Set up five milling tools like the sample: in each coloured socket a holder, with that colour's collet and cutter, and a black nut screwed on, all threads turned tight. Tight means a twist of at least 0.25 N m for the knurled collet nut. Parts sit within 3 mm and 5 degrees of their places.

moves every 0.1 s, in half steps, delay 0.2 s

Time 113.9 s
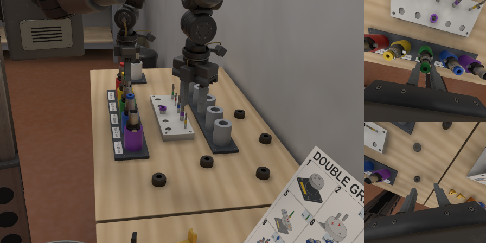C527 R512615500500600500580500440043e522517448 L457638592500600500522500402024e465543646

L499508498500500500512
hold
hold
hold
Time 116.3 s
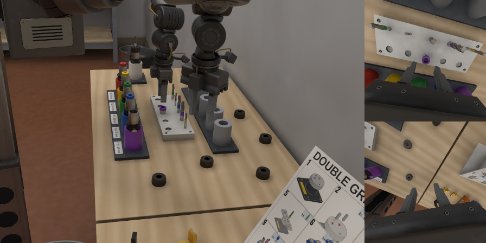C527 R517615488500600500580500440043e516520434 L489659599499600500522500402045e465555643

hold
hold
hold
hold
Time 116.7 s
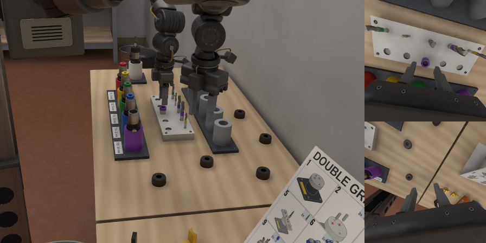C527 R517615488500600500580500440043e516520434 L489659599500600500522500402045e465555643

L499518498
L499534498
L500538500
L500528500500500500460
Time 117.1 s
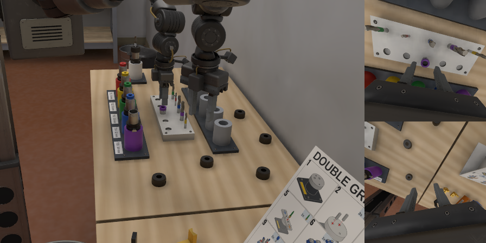C527 R517615488500600500580500440043e516520434 L489661599500600500522500402045e465557642

L500516500500500500460
L497508499500500500460
L500502500500500500460
hold
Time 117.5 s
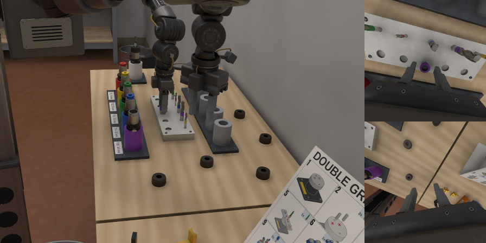C527 R517615488500600500580500440043e516520434 L489666599500600500522500402034e465560641

hold
hold
hold
L500474500
L499444496
